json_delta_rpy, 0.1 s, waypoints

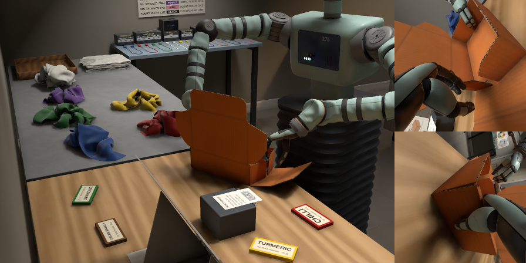R 525 -140 28, 41 11 -91, -22 97 2, 5, tips 11 45 103, 17 62 105, 4 62 105. L 479 154 82, 36 10 -93, -57 81 -14, 26, tips 12 -20 104, 17 -59 105, 3 -59 105. Base. Camera 1446 1010 686, -57 -74 -37, -79 62 -2

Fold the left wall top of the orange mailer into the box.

{"right": {"position": {"x": -0.1, "y": -0.6, "z": -6.5}, "rotation": {"roll": 0.2, "pitch": -0.2, "yaw": 0.2}, "grip": 0.00, "thumb": {"thumb_x": 3.7, "thumb_y": 17.0, "thumb_z": -8.1}, "index": {"index_x": 0.2, "index_y": -4.3, "index_z": -0.9}, "middle": {"middle_x": 0.0, "middle_y": -8.1, "middle_z": -2.5}}, "left": {"position": {"x": 7.9, "y": -6.2, "z": -20.0}, "rotation": {"roll": 0.2, "pitch": 0.0, "yaw": -0.1}, "thumb": {"thumb_x": -0.6, "thumb_y": 0.1, "thumb_z": -0.1}, "index": {"index_x": 0.0, "index_y": -0.1, "index_z": 0.0}, "middle": {"middle_x": -0.6, "middle_y": 0.3, "middle_z": 0.0}}, "base": {"forward": -0.2, "left": -0.4, "turn_left": 0.0}}
